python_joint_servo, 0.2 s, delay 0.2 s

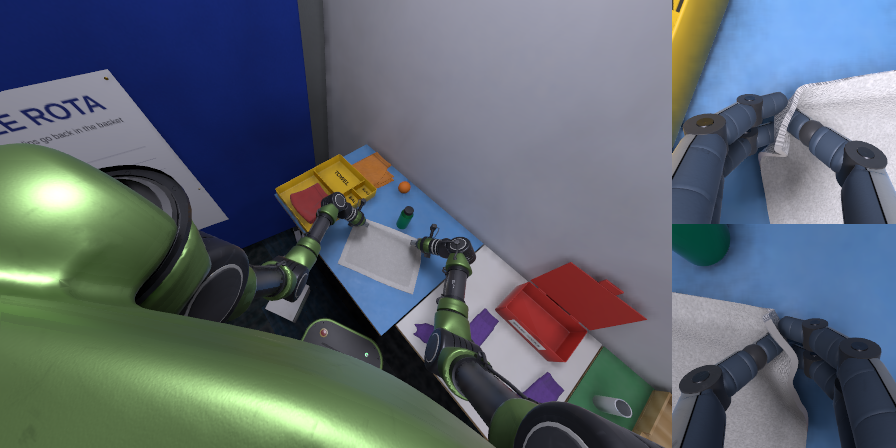R joints 1 12 70 -132 74 -125, 615 -135 46, 45 12 -88, 23 -97 -1, 0, tips 0 -8 145, 12 4 147, -12 5 148. L joints 2 12 71 49 -74 54, 615 142 46, 45 -11 -88, -22 -98 1, 0, tips 0 6 145, 12 -6 147, -12 -7 143. Torso joints 725. Base. Camera 95 28 933, 45 21 -87, 42 -91 0
right.servo_j([0.019, 0.205, 1.230, -2.296, 1.290, -2.186])
right.gripper.move(0.000)
right.move_thumb(0.000, -0.008, 0.145)
right.move_index(0.012, 0.004, 0.147)
right.move_middle(-0.012, 0.005, 0.148)
left.servo_j([0.035, 0.204, 1.231, 0.848, -1.294, 0.951])
left.gripper.move(0.000)
left.move_thumb(0.000, 0.006, 0.145)
left.move_index(0.012, -0.006, 0.147)
left.move_middle(-0.012, -0.007, 0.143)
torso.move(0.725)
base.move(0.000, 0.000, 0.000)

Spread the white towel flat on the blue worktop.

right.servo_j([0.027, 0.341, 0.994, -2.284, 1.302, -2.234])
right.move_thumb(0.000, 0.015, 0.131)
right.move_index(0.012, -0.014, 0.136)
right.move_middle(-0.012, -0.016, 0.136)
left.servo_j([0.041, 0.337, 0.996, 0.862, -1.300, 0.901])
left.move_thumb(0.000, -0.012, 0.135)
left.move_index(0.012, 0.013, 0.137)
left.move_middle(-0.012, 0.002, 0.139)
